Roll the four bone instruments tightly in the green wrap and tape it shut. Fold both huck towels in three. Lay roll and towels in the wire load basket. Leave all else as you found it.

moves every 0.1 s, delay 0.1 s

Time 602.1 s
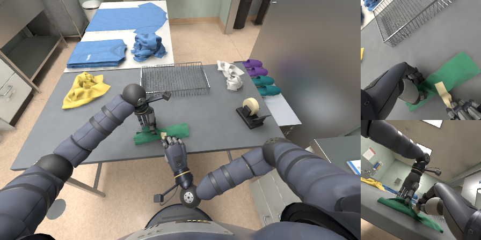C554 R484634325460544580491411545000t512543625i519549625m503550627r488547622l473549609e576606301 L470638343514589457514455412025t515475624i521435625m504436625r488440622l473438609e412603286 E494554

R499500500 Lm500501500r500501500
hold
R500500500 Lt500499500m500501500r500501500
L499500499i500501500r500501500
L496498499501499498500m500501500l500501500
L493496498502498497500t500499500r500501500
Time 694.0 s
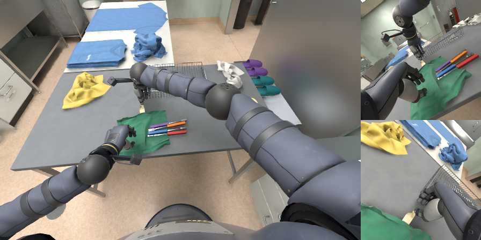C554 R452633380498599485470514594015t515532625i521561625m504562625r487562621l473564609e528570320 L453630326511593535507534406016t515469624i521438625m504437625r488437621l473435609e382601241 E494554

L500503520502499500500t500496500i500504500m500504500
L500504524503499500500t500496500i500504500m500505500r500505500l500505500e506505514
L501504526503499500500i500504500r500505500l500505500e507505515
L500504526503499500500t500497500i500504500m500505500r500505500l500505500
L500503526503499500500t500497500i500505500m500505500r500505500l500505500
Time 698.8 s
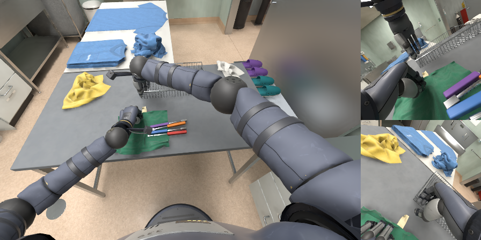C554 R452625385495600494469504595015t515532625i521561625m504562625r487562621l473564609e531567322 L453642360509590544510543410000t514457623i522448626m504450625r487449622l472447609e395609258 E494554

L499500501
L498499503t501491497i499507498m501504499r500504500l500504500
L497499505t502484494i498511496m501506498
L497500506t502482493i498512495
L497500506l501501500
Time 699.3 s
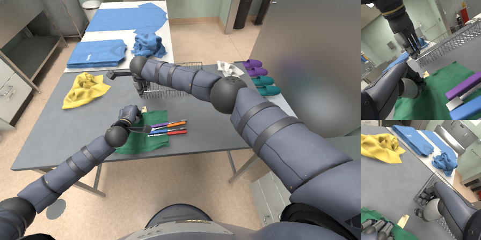C554 R452625385495600494469504595015t515532625i521561625m504562625r487562621l473564609e531567322 L451642362509590544510543410000t514456623i521449626m504452625r487453622l472451609e395609259 E494554

L497500506i499510495m500503497r500498500l501499500
L497500506i499512495m501505497r500501500l501500500
L497500505r500501500
L498500504t503485494r500501500l500501500
L498501503
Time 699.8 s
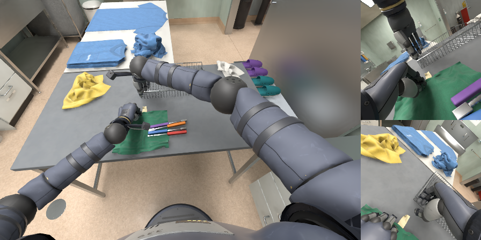C554 R452625385495600494469504595015t515532625i521561625m504562625r487562621l473564609e531567322 L450642365509590544510543410000t514454622i523449626m504451625r487454622l473451609e395608260 E494554

Li497512495
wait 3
Lt503484493
hold
R503498499500500501500 L500497500
R511495495501501502500 L499491499
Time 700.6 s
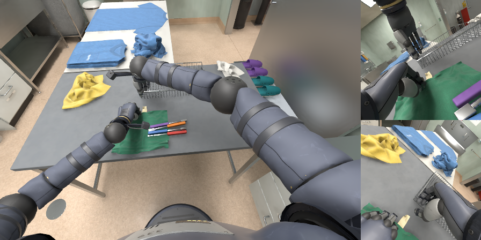C554 R453625385494600494469504595015t515532625i521561625m504562625r487562621l473564609e532567323 L450642366509590544510543410000t514454623i521448626m504451625r488453622l473451609e395608261 E494554

R522492490501503502500 L497484497499501500500
R532490485501505503500 L493480494498501499500
R536490480502505503500 L488480491498501498500
R536494476501504501500e547499503 L482484487497501496500
R534498474500504500500e542498500 L478487485495502494500t503486494i499512495m500504498r500498500l500499500
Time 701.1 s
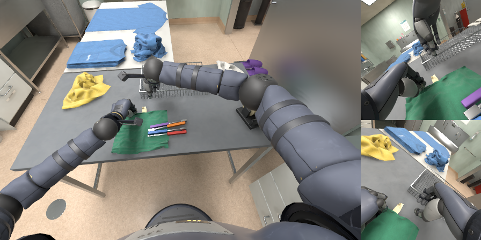C554 R466620378490599498476499597015t515532625i521561625m504562625r487562621l473564609e551567326 L445633362512590541509540409000t514454623i521448626m504451625r487453622l473451609e389604260 E494554

R533501473499504499500e537500498 L476489484495502494500t502492497i500508497m500502499r500496500l500496500
R534503472499503499500e535501496 L475489485495502494500t501500500i500503499m499500500
R534503472499503499500 L476490484495502494500t500502500i499502499m500499500
R534503473500503499500 L477489485495502494500
R534503473500503498500 L477490484495502494500i500502499
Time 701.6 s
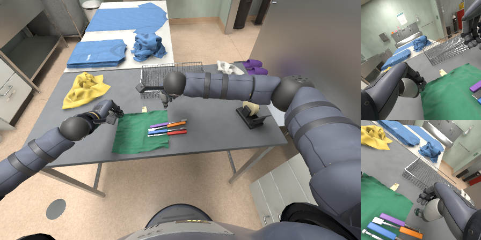C554 R487621362491600499483499599015t515532625i521561625m504562625r487562621l473564609e576568323 L432627353525592531510529405000t514457623i522448626m504450625r487449622l473447609e373587250 E494554

R533502473499504498500 L477490485495502494500
R530502475499503499500 L478491486495501494500m500501500
R526502479500502499500 L482492488496501495500
R520501484500502499500 L487494491497501497500
R513501489e510497496 L491496494498501498500
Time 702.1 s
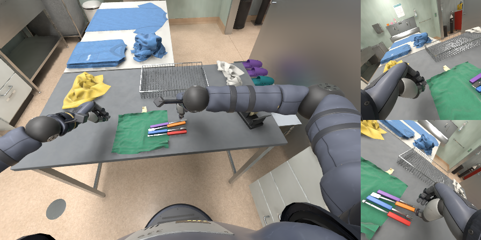C554 R501622351492600500488499599015t515532625i521561625m504562625r487562621l473564609e588569319 L422623346534591524510522403000t514457623i522448626m504450625r487449622l473447609e366575243 E494554

hold
L498500500
R500500501
hold
Ri500501501
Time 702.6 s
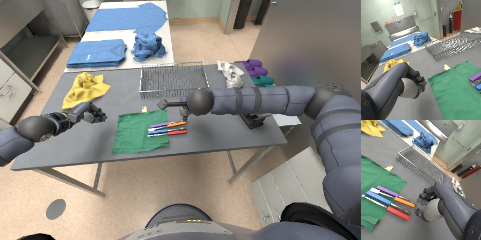C554 R504622349493600499489500599015t515532625i521561625m504562625r487562621l473564609e591568318 L421622345535591522510520403000t514457623i522448626m504450625r487449622l473447609e365571242 E494554

Rt500492501i500510502m500494495r500497499
Rt499477502i498526502m501483480r501485488l502491496 Lm500501499
Rt500464500i496536499m502481463r503476467l506478482
Rt500465498i495533497m502491461r502482454l507475463
Rt500476496i496520496m501499471r501493462l504486461
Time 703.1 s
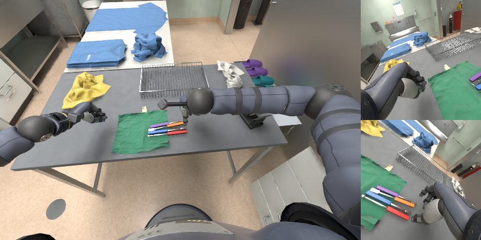C554 R504622349493600499489500599056t515499626i517597626m506542589r490538589l479542590e591568318 L421622345535591523510520403000t514457623i522448626m504450625r487449622l473447609e365571242 E494554

R500500499m500501486r500501480l500497471 Lt500499500
Rt500496499r500503493l500501486
Rm500500498r500501496
Rm500500499
Ri501500500m500500507r500499501l500500501 Li499503499
Ri503500500m499509528r499500520l501497509
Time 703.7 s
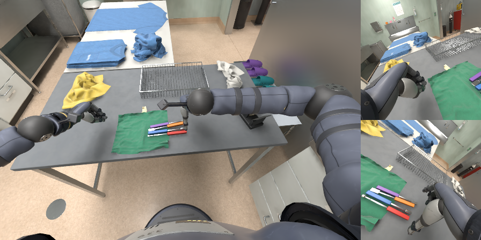C554 R504622349493600499489500599072t515488623i515606624m506544575r490540567l479539560e591568318 L421622345535591523510520403000t514457623i522448626m504450625r487449622l473447609e365571242 E494554

Ri505500500m498537546r498516544l499506533
Ri505502500m498560540r495556551l494534546
Rm499553521r498561534l490563532
Rm500526503r500549510l491558510
Rm500510499l497534494
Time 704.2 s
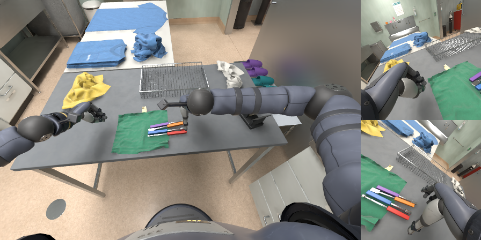C554 R504622349493600499489500599096t515488623i521604625m504601626r486593624l471583609e591568318 L421622345535591523510520403000t514457623i522448626m504450625r487449622l473447609e365571242 E494554

Rm500504500r501509498l502512495
Rt500505501i500495501m500494500r500498499l503489504
R501500500500496500500m500494500l502499501
R503501499500492500500t500508501i500496500l500499500
R504502499500489501500t500507500i500501499m500494500r500496500l500498501
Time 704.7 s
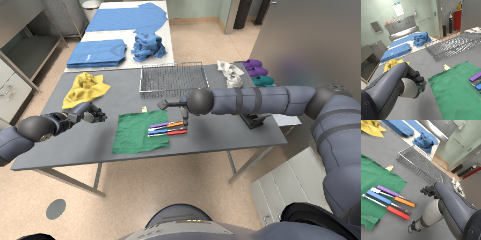C554 R504622349493600499485500599091t515492624i521597627m504599625r488601622l472598606e593568317 L421622345535591523510520403000t514457623i522448626m504450625r487449622l473447609e365571242 E494554

R505503498499487501500t500506500r500495500l500496502
R505503498499486500500t500505500i500504498m500494500l500495502
R504502499500486500500t500506500i500504498m500495500r500495500l500495502
R504503499500486501500t500506500i500504498m500495500r500495500l500496501
R505503498500486501500t500506500i500509497m500495500r500495500l500493501 Lt500499499i500502499
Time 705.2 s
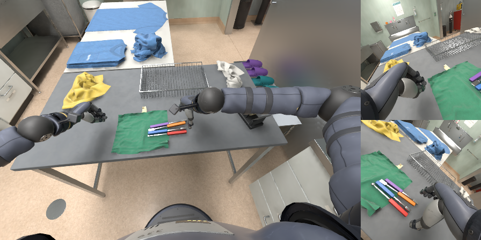C554 R506624348493600497461500592076t515502624i521595627m504592625r488595622l472591609e600566313 L421622345535591523510520403000t514457623i522448626m504450625r487449622l473447609e365571242 E494554

R505503498500486501500t500506500m500495500r500495500l500496500
R505502498499487501500t500506500m500495500r500495500l500499499e509490496
R504502499499487501500t500505500m500495500r500495500l499503498e507491497 Li499502500
R505503499500486500500t500505500m500495500r500495500l499503498e507494496
R504503498500486500500t500504500m500495500r500495500l499503498e506493497
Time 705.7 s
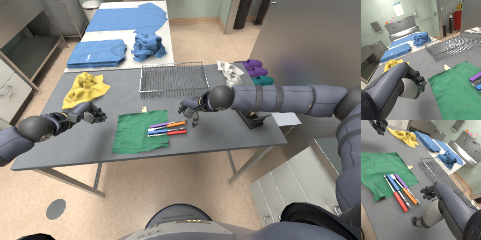C554 R508625347493600494438500579066t515510624i521600626m504584625r488587622l473582611e605562311 L421622345535591523510520403000t514457623i522448626m504450625r487449622l473447609e365571242 E494554

R505503498500486501500t500504500m500495500r500495500l499508498e505494497
R505503499499486501500t500504500m500495500r499495500
R504503498499486500500m500495500r499495500
R503503498500486500500t500503500m500495500r500495500
R503504498500486500500t500503500m500495500r500495500
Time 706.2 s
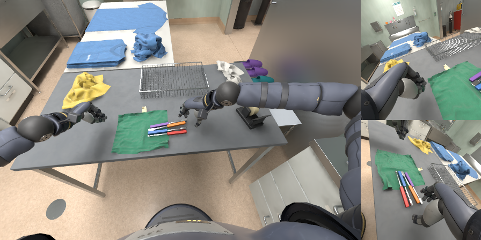C554 R511627346494599492421500562058t515516624i521600626m504577625r487580622l472590609e607560310 L421622345535591523510520403000t514457623i522448626m504450625r487449622l473447609e365571242 E494554

R503504499500486500500t500503500m500495500r500495500
R502504499500486501500m500496500r500495500
R501505499500486501500t500502500m500496500r500495500
R501506498500486500500t500502500m500496500r500495500
R501505498500486499500t500498500m500496500r500495500
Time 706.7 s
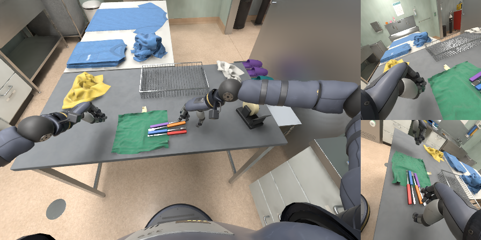C554 R512629345496599490407500537050t515519624i521600626m504569625r487571622l472590609e606560310 L421622345535591523510520403000t514457623i522448626m504450625r487449622l473447609e365571242 E494554

R501505498500486500500m500496500r500495500
R501505498500486500500m500496500r500495500
R502505498500486500500m500496500r500495500e495503503 Li500503499
R502505499500486500500t500499500m500496500r500495500
R502505499500486500500m500495500r500495500
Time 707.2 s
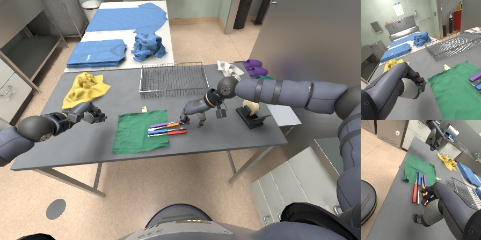C554 R513632344498599489401500514050t515517624i521600626m504564625r487564622l472590609e604562311 L421622345535591523510520403000t514457623i522448626m504450625r487449622l473447609e365571242 E494554

R501505499500487500500m500495500r500495500
R501504499500489500500m500495500r500495500
R501503499500492500500m500495500r500494500
R501502499500495500500m500495500r500494500
Rm500495500r500494500
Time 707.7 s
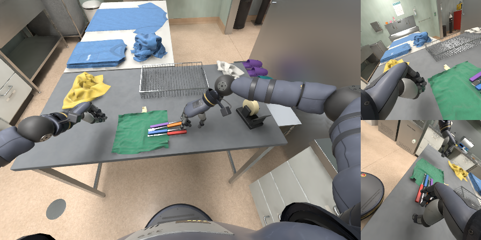C554 R514635343501599489400500491046t515517624i521600626m504555625r488556622l472590609e601566313 L421622345535591523510520403000t514457623i522449626m504450625r487449622l473447609e365571242 E494554

Rt500501500i500503499m499500500r499504500 Li499502499
Rt500508499i500499500m500500499r500521500
Rt500505500i500499499m500498500r500502500l501496500
Rt500504500r501494500
R500500500t500503501r500493499l500496500
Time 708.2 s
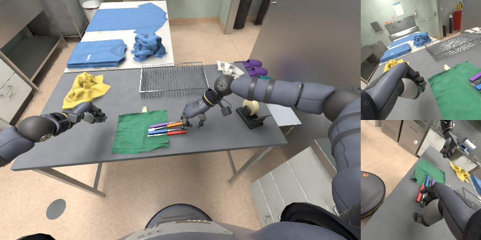C554 R513635343501599489400500490037t515522624i520595627m504552625r487562623l472587609e601566313 L421622345535591523510520403000t514457623i522448626m504450625r487449622l473447609e365571242 E494554

R500504500500499500500t500503500i501504498r500493499l500495500
R500509500501499499500t500504500i501504498r500495499l500495500
R500512500t500504500i501504498r500495500l500495500
R500512500500500500500i500509498l500495500
R499512500t500504500l500495500
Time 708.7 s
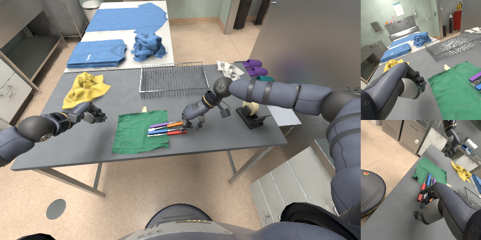C554 R514639343502599490401501489031t515527624i521595627m504551625r487551622l472580609e599568313 L421622345535591523510520403000t514457623i522448626m504450625r487449622l473447609e365571242 E494554

R498512500t500504500l500495500
R499508500t500504500l500495500
Rt500504500l500495500
Rt500504500l500495500
Rt500504500l500495500
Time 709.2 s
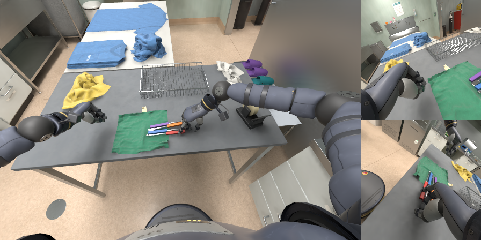C554 R513641344500599490401499489030t516532624i521603625m504551625r487551622l472572609e599570313 L421622345535591523510520403000t514457623i522448626m504450625r487449622l473447609e365571242 E494554

Rt499504500l500495500
Rt499503500l500495500
R500506499t500504500l501495500
R499508499500500497500t500504500l501494500
R497510499500500496500t500504500l500495500
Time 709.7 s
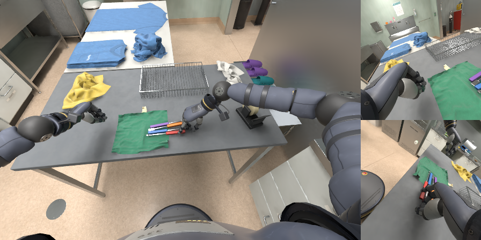C554 R512641344499599490401498489025t515538624i521604625m504551625r487551622l472564609e598570313 L421622345535591523510520403000t514457623i522448626m504450625r487449622l473447609e365571242 E494554

R495509499t500504500l500495500
R492507499r500503500e491498506
R491504499t500508497i500496501m500499500r500520500l500513500e492497506
R491504498t501515494i500492502m500497499l500513500
R490504498t502519491i500490502m500496498
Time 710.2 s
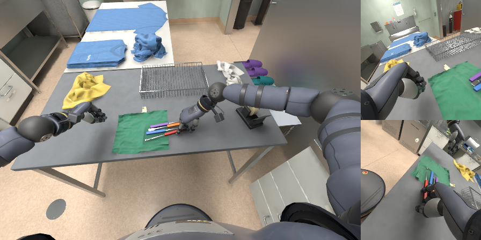C554 R509643344502599490401501490016t516543624i521599626m504548624r487561622l473563609e595569316 L421622345535591523510520403000t514457623i522448626m504450625r487449622l473447609e365571242 E494554

R490504498t501515493l500506500
R491504498t500508496m500498499r500501500
R492504498t499501500
R491504498 Li500502500
R490505498i500507499
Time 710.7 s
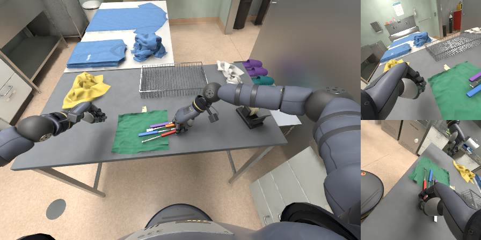C554 R504643343502599490401501490000t517558617i521584629m504546623r487570622l473572609e592570317 L421622345535591523510520403000t514457623i522448626m504450625r487449622l473447609e365571242 E494554

R490505498
R491505498
R492505498
R493505498
R494505498
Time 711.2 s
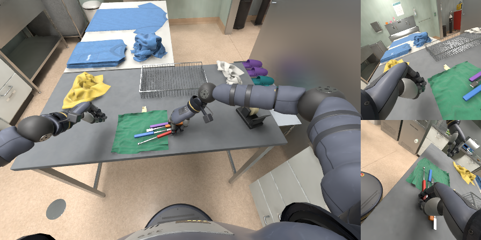C554 R499643342502599490401500489000t517558618i520584629m504546623r487570622l473572609e589571318 L421622345535591523510520403000t514457623i522448626m504450625r487449622l473447609e365571242 E494554

R495505498
hold
hold
hold
hold
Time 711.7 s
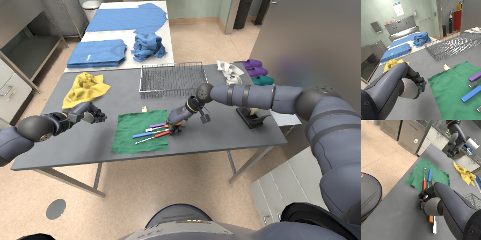C554 R498643342501599490401500490000t517558618i520584629m504545623r487570622l473572609e588571319 L421622345535591523510520403000t514457623i522448626m504450625r487449622l473447609e365571242 E494554

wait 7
Lt501498500i499503499
hold
hold
Li500503499
hold
hold
hold
hold
hold
Lt500499499
Li500502499
R500498499
R500489499
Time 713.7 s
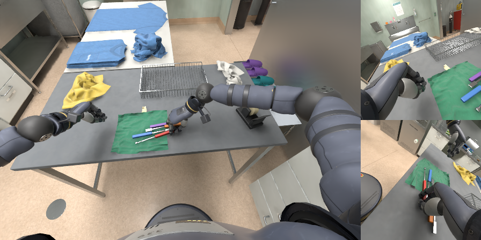C554 R498643342502599490401501490000t517558618i520585629m504546623r487570622l473572609e588570319 L421622345535591523510520403000t514457623i522449626m504450625r487449622l473447609e365571242 E494554

R499483500500503500500e504486502
R499484500500508500500
R498488500500512500500t498483507i501515497m500505503r500499500l500499500
R497492500501514500500t498486507i501511497r500495500l500495500
R497495501501515500500m500504502
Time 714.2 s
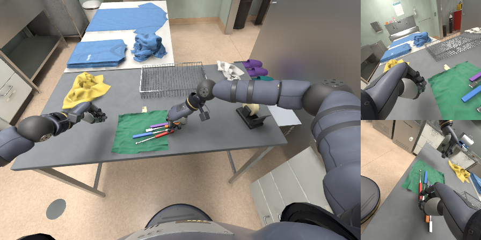C554 R497636342501599490400501503004t517551621i521595627m504547624r487570622l473572609e591564319 L421622345535591523510520403000t514457623i522448626m504451625r487449622l473447609e365571242 E494554

R497496501501515500500r500495500l500495500
R497496500501515500500i500503498r500495500l500495500
R497495500501514500500i500504498r500495500l500495500
R497496500501514499500t499498500i500507498r500501500l500501500 Lt500498500
R497496500501515499500t500506497i500504499m500498499r500510500l500510500e498494502 Li499503499
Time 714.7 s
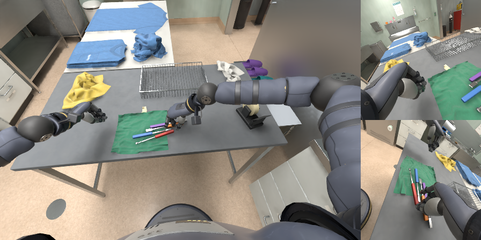C554 R496633342499600492404501529013t516545624i521595627m504550625r487561622l472563609e592560319 L421622345535591523510520403000t514457623i522448626m504451625r487449622l473447609e365571242 E494554

R496495500500515500500t499499500i500504498m500501500r500495500l500495500
R496495501500515500500i500502499m500501500r500495500l500495500
R497497501501515499500t498496501r500494500l500494500
R497497500501515499500i500503498r500494500l500494500
R497497500501515500500i500504498l500494500
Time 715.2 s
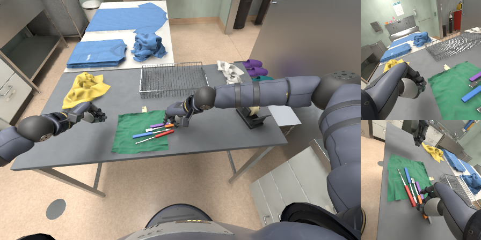C554 R494631342498600494416502555013t516545624i521595627m504550625r487560622l472562609e592561319 L421622345535591523510520403000t514457623i522448626m504450625r487449622l473447609e365571242 E494554

R497498500501515499500i500504498r500494500l500494500
R497498500501515499500t500503499i500506499m500499500r500515500l500511500
R497499500501514499500t500510496i500502500m500497499l500517500
R498499500501514499500t501517493i500497501m500495498
R498499500500514499500t501515493i500493501m500495497l501507499
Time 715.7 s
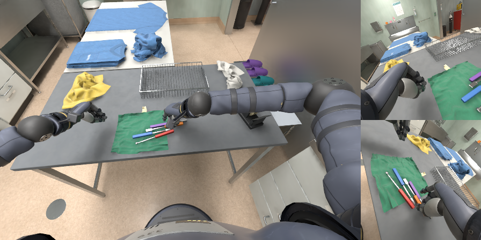C554 R492630343498600496435501576010t517549622i521598627m504550625r487569622l472570610e589566319 L421622345535591523510520403000t514457623i522448626m504450625r487449622l473447609e365571242 E494554

R497499500500515499500t500505497i500498500m500498498e488504504
R497499500501515499500t499500500i500501500 Li500502499
R497499500501514499500t498484507i500504498m500504502r500494499l500495500
R497499500501514499500i500502498 Lt500499499
R497499500501515498500i500504498r500494500l500495500
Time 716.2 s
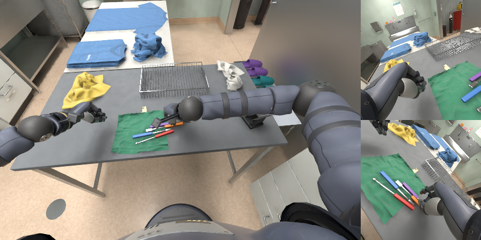C554 R491629343498600498458501591004t517552621i521595627m504548624r487569622l472571609e582569321 L421622345535591523510520403000t514457623i522448626m504450625r487449622l473447609e365571242 E494554

R497498500501514498500t498494502i500504498r500495500l500495500
R497498500501514499500i500499499r500495500l500495500
R497499500500515499500i500496500r500495500l500495500e484502504
R498499500500514499500i500495500m500501501r500495500l500495500
R498499500501512499500i500496500r500495500l500495500 Li499503499
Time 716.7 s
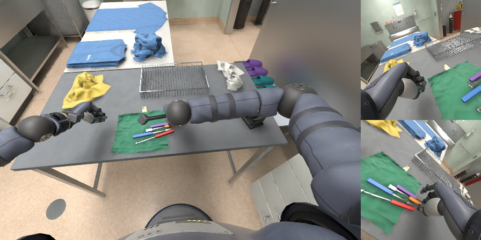C554 R489629343500600499484501599012t516545624i521595625m504549625r487561622l472563609e574572323 L421622345535591523510520403000t514457622i522448626m504450625r487449622l473447609e365571242 E494554

R498500500501510499500t499497501i500496500r500495500l500495500
R498499500500507499500t499497500i500495500r500495500l500495500
R499499500500504500500i500495500r500495500l500495500
Ri500496500r500496500l500495500
Ri500495500
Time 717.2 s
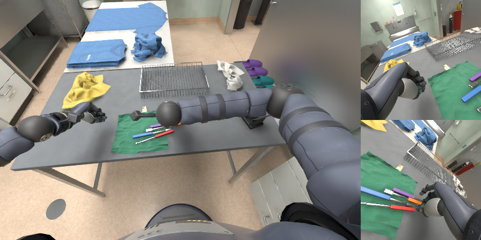C554 R489628343501600500498500600012t516542624i521588625m504550625r487553622l472555609e570573323 L421622345535591523510520403000t514457623i522448626m504450625r487449622l473447609e365571242 E494554

Rt499499500i501495500
Rt499499500i501495500
Ri500495500
Rt500498500
Rt500491502i499503501m500497496r501498499
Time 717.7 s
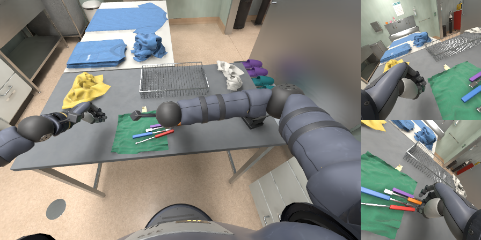C554 R489628343501600500498500600009t515541624i521580625m504550625r487551622l472553609e570573323 L421622345535591523510520403000t514457623i522448626m504450625r487449622l473447609e365571242 E494554

Rt499474503i497514501m501489481r503489488l504495496
Rt500464502i496519500m502489462r504482467l509484482
Rt500461499i495517498m502496460r501489453l509483463
Rt501471497i497510498m501505471r500501460l503492461
Rt500481496i498507498l499501472
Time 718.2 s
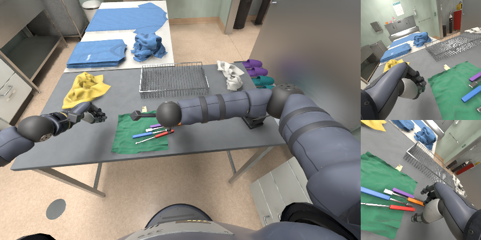C554 R489628343501600500498500600054t515501626i516600625m506539583r490534580l481535582e570573323 L421622345535591523510520403000t514457623i522448626m504450625r487449622l473447609e365571242 E494554

Rm500503495r500504493
Rm500501498l500501496
R499500500t500507501i500494501l500501496
R496501499500499500500t500516501i500489501l500501497
R493501499500498500500t500515499i500487501
